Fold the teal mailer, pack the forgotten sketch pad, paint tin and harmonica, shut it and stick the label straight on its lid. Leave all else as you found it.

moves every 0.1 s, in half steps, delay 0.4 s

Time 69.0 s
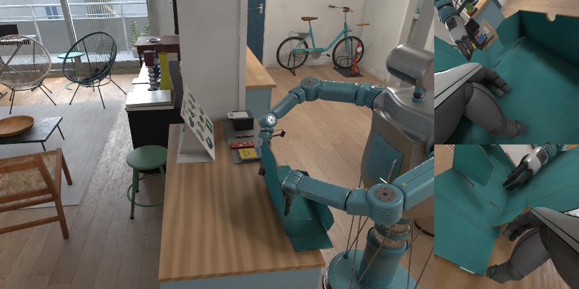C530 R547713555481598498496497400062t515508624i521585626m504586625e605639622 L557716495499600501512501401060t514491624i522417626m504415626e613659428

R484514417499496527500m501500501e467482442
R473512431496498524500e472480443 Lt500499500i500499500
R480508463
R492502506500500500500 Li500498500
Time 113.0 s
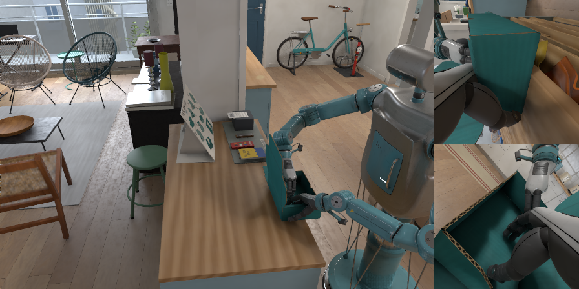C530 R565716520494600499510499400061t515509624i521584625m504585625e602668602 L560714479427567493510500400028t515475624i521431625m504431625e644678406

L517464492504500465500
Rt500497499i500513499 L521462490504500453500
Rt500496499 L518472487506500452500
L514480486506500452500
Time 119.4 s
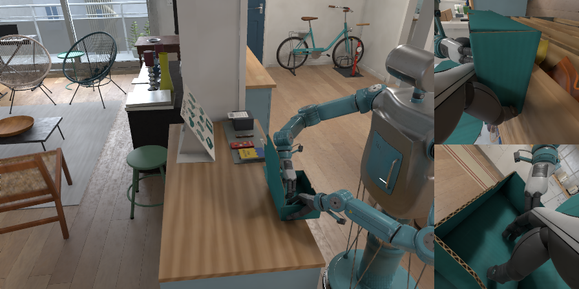C530 R564716518494600498509498400061t514507624i522581626m504585625e602668602 L558714480427568493510501401004t514465624i521446625m504445625e643679407

R500460506507502499500t502503500 Lt500501500i500499500m500499500
R500424514504502504500t501501500i500502500 Li500499500m500499500
R504398530499500510500 Lt500501500i500498500m500498500
R510406550497498514500i499501500 Lt500502500i500498500m500498500
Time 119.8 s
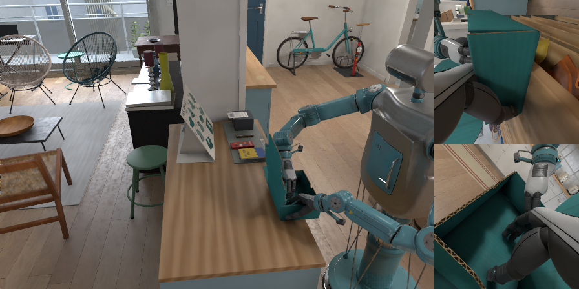C530 R564716519494600499509499400062t514507625i522582626m504585625e602667602 L558714480426567493510501401005t514465624i521446625m504445625e644679407

R513432572496500518500e527466578 L501504499499500499500t500504500i500495500m500495500
R516464595496500521500e549476598 L508482500499502487500t501510499i500488499m500490500
R518488615497500523500 L517452500500502472500t501514500i500484500m500485501
R520500622499500524500 L521436501503502463500t501516500i500482500m500483500
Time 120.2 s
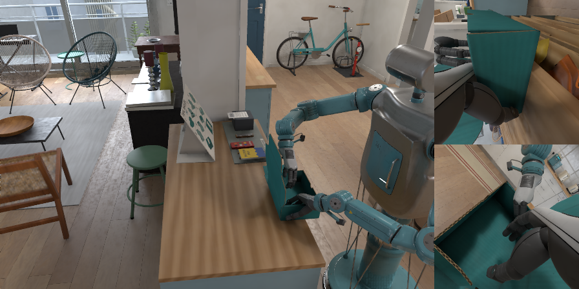C530 R565698523489599500509501400061t515508624i522584626m504585625e602659609 L558714480426567493510501401009t514467625i522444626m504443625e644679407

R523506622499500524500 L520436506503502460500t501517500i500482500m500482500
R540526602497500531500 L516438507503500460500t501511500
R561552575497500540500 L514438508504500459500t500505500
R565562545499500538500 L511458517510502465500
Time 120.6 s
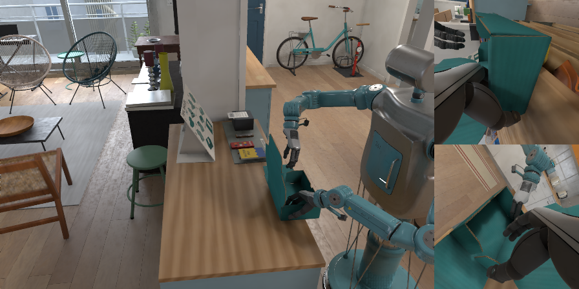C530 R568691545472596498508500400062t515508624i521585626m504585625e617655632 L561708480436577494509500400034t514479624i522429626m504430626e639672405

R557560523499500533500 L504482530518504476500
R548558511497500528500 L500496537523504480500
R542556506497498525500 L499498538524504482500
R534552503499498524500 L500498537521504484500
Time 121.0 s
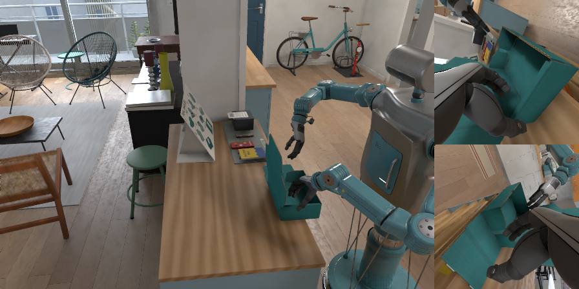C530 R577698565449586496508501400062t515508624i521585626m504585625e641649649 L566695482461592497508501400062t515492624i522415625m504415625e630665408

R525548500499500524500e525530500 L501500533520504486500
R523548500499500524500e531542497 L500500531518502484500
R513556499499500527500e538564490 L500498537523504483500
R490566490497498531500e545596477 L501498552531506477500
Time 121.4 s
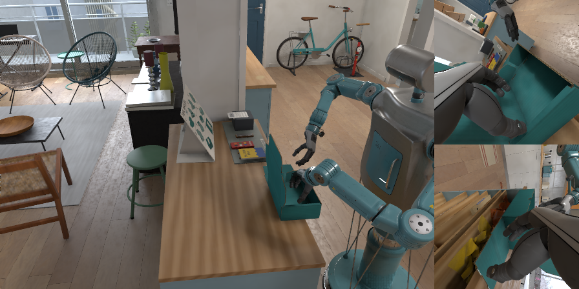C530 R587710567432573494508500400062t515508624i521585626m504585625e650649651 L567694490475596514506516401062t515492624i522415625m504415625e627667413

R465566484499500527500 L501500549528506477500
R445548482500500514500 L500500525516502487500
R446524483500500506500 L500500506
R470508490
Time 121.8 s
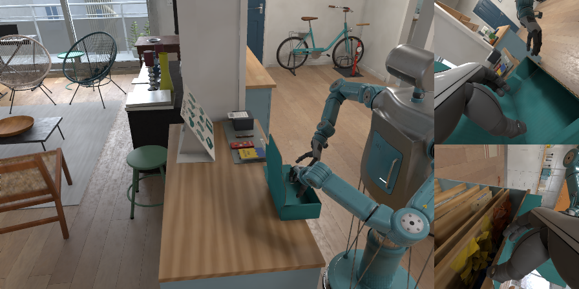C530 R589721566419559493509500400062t515508624i521585626m504585625e658663649 L567693499488595530506531405062t515492624i522415625m504415625e625672419

hold
hold
hold
hold
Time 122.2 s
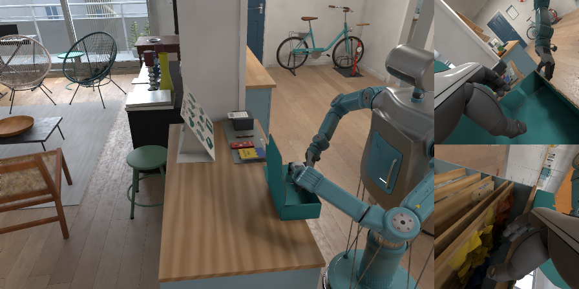C530 R579729563414550493509500400062t515508624i521585626m504585625e655674643 L568693504497592540508540409062t515492624i522415625m504415625e624673422

hold
L501500499
R500502503 L503500497
hold
R500500500
hold
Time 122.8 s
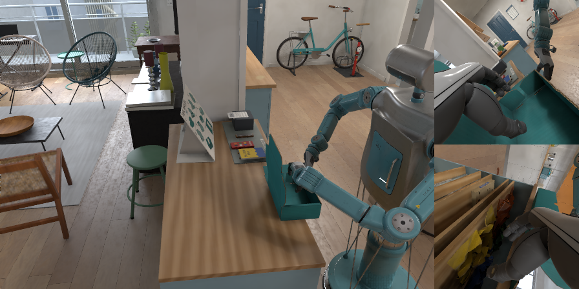C530 R579729563414550493509500400062t515508624i521585626m504585625e655674643 L568693504497592540508540409062t515492624i522415625m504415625e624673421

L500502506
L497508548
L490514598
L487516623
L490520623e465500583
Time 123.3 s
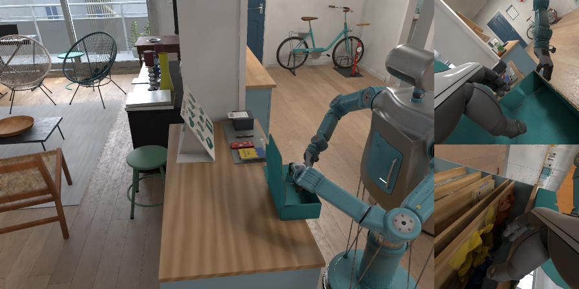C530 R579729563414550493509500400062t515508624i521585626m504585625e655673643 L568693504497592540508540409062t515492624i522415625m504415625e624673421

L493530598
L494546568
L496562541
L499568521
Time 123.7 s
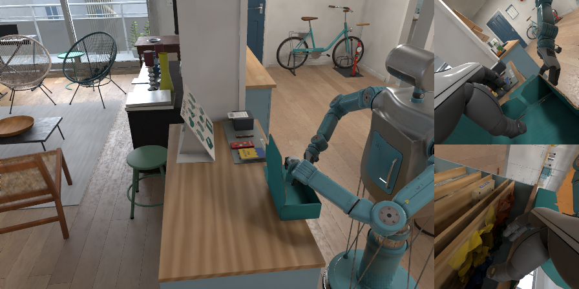C530 R579729563414550493509500400062t515508624i521585626m504585625e655673644 L566696524497592540508540409062t515492624i522415625m504415625e617675438

L501548493
L503520472
L503504460
L503502460
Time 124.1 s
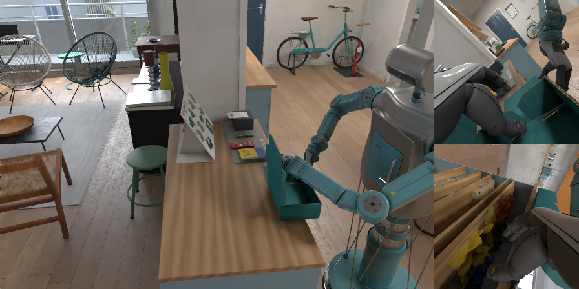C530 R579729563414550493509500400062t515508624i521585626m504585625e655673643 L565707538497592540508540409062t515492624i522415625m504415625e617679448

L503506469
L503512477
L501518487
L501526493t500503500
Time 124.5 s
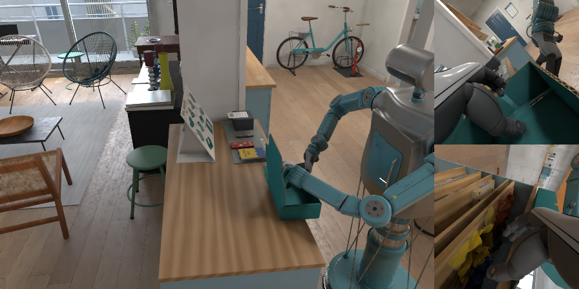C530 R579729563414550493509500400062t515508624i521585626m504585625e655673643 L566712532496592540508540409062t515492624i522415625m504415625e620681442

L500526497t500506500
Lt500508500
Lt500511501
Lt499512501
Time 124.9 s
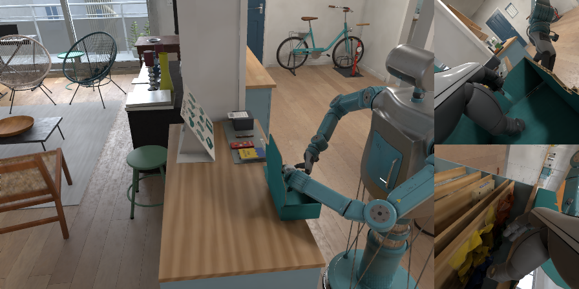C530 R579729563414550493509500400062t515508624i521585626m504585625e655673643 L566713528496591540508541409057t515486624i522415625m504415625e621682441

R497498500 Lt499514501
R494484494499496499500 Lt499515500
R490468487494492497500 Lt499516500
R487456484489482494500 L503524500t499517500
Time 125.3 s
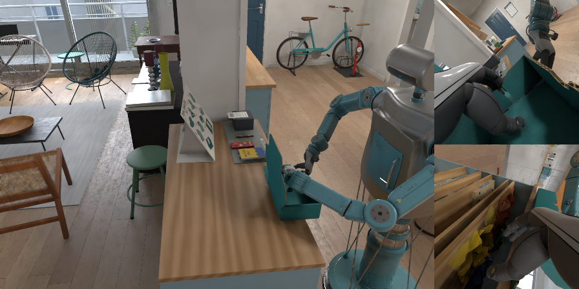C530 R579729563414550493509500400062t515508624i521585626m504585625e655674643 L566713527496592539508540409055t516485624i522415625m504415625e621681441

R487450484484474490500 Lt498518500
R486450480482472487500 Lt499519499
R486454477482472484500m498502500 Lt499519499
R490470484487482487500 Lt499520499
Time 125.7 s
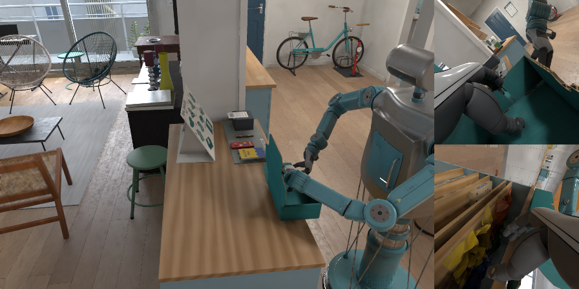C530 R578725561415551487513498401061t515508624i521585626m505584625e651668645 L566713528496592539508540408056t516486624i522415625m504415625e620681441

Lt499520499
R499512504500500500500 Lt499521498
R500528514503504503500m499503501 Lt499522498
R499538518504508504500
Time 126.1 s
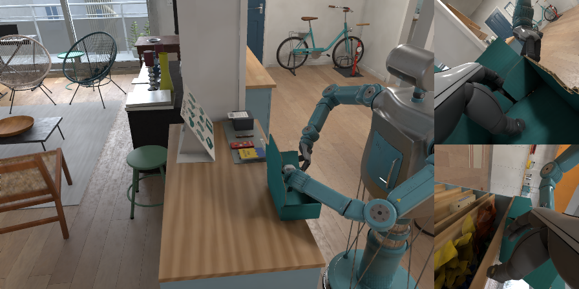C530 R576715556424555465532484407061t515508624i521585626m505584625e641657646 L566713528496592540508540409058t515488624i522415625m504415625e620681441

R499540518504508504500m499502500 L503526494t499510500i499502500m500501500
R499528513503506503500 L501500493t500498500i499506500m500503500
L501468493t501490499i499510499m500505499
Rm501499500 L499444482494500500500t501490499i500508500e486468475
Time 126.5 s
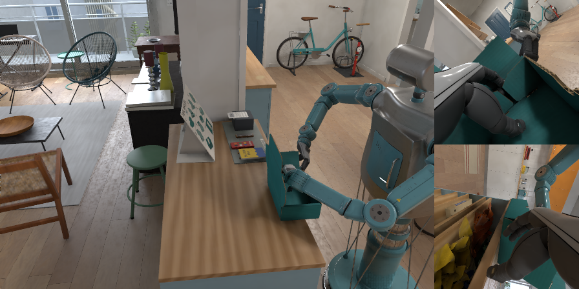C530 R576718558424555466531484406062t515508624i521585626m503586626e643661646 L566712528496592540508540409059t515489625i522415625m504415625e620681441

Rm501498500 L499446459483500500500t500506499i500494500m500497500e483454463
L497468429472500500500t500511500e487450456
L496486408460500500500
L496498402458500500500
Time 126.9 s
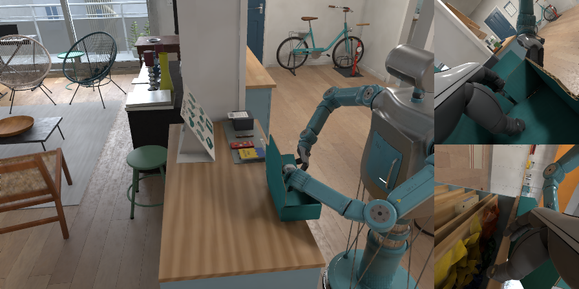C530 R576723560422554469528486405063t515508624i521585626m503587625e645663646 L566708527497592539508539408048t515483624i521422625m504418625e619678438

L494506407459498499500t500501500
L492530435472498500500
L492554469484500501500
L493566490
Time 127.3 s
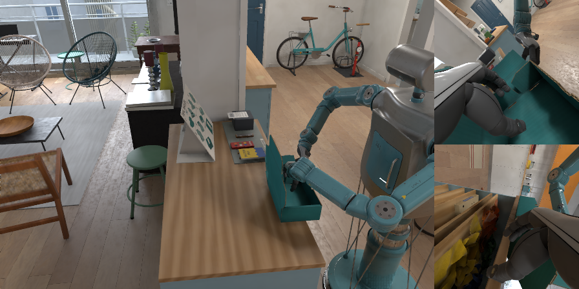C530 R576723560422555469528486405062t515508624i521585626m504585626e645663646 L566702510496599516508516402061t515491624i521415625m504415625e617667428

L493560499499500501500
L497550500
L500538500
L500536497
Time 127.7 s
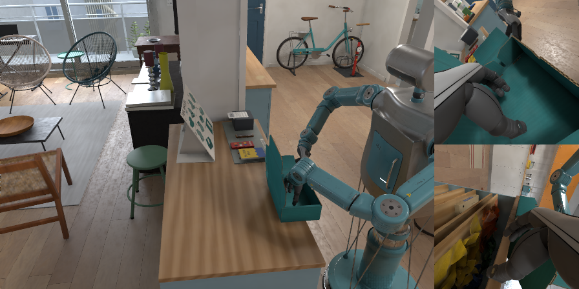C530 R576723560422555469528486405062t515508624i521585626m504585626e645663646 L564710497496600498509498400062t515492624i521415625m504415625e618668427

hold
Li500497501
Li500496502
Li500495502
